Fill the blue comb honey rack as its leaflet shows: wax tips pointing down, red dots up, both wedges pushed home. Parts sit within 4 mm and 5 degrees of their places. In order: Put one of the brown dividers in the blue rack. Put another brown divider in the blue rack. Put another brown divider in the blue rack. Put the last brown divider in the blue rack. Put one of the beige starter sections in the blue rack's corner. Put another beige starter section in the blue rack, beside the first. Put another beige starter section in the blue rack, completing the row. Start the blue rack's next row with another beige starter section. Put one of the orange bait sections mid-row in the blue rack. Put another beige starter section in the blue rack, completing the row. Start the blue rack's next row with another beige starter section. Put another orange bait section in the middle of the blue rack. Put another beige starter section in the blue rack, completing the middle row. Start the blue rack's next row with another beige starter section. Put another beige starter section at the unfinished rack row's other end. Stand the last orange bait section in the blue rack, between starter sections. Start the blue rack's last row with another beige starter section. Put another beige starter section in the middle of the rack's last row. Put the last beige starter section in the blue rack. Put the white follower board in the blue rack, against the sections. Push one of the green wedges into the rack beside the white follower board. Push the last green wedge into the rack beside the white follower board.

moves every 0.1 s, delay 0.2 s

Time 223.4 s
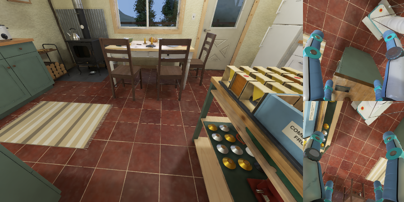C535 R536468302500600500410500545126t500427623i572500623m500572623r428500623e582447255 L450480317501600500590500456126t500573623i573500623m500427623r427500623e384452304 E526535

R498499499 B496556518
B496557505
L502498499
B501558504
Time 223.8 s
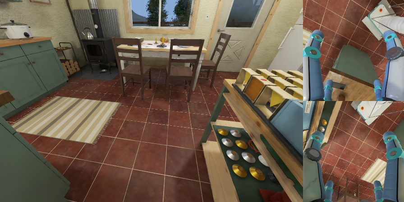C535 R536469302500600500411500545126t500427623i572500623m500572623r428500623e582447255 L450480318500600500590500456126t500573623i573500623m500427623r427500623e384452304 E526535

R498498498 B510558506
B521558494
B529558493
B537557496
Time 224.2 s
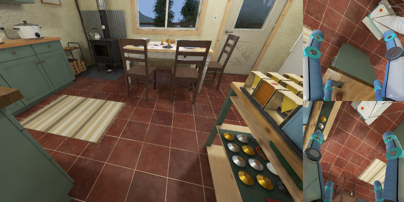C535 R536468301501600501411500545126t500427623i572500623m500572623r428500623e583447256 L450479318501600501590500456126t500573623i573500623m500427623r427500623e385453305 E527535

L500499499 B545557499
B552557501
B557557503
B561556506
